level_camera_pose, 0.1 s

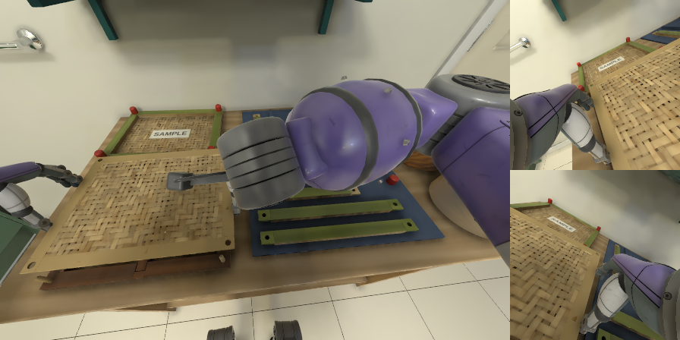R -39 311 211, -13 99 -1, -4 0 100, 92, tips 15 -6 124, 23 102 126, 6 101 125, -10 41 66. L -392 311 175, 15 99 2, 16 0 -99, 92, tips 15 6 124, 21 -100 125, 4 -100 125, -12 -101 122. Base. Head -5 50. Camera 383, 0 77 64, 100 0 0
R490578303487599499496500600092t500500500i500500500m500500500r500500500 L402578294515599502516500401092t500500500i500500500m500500500r500500500 B500500500 E500500

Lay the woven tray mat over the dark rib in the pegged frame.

R486581300487599499495500600092t505500500i504499501 L400581291514599502515500401092t504500501i503500500m500499500
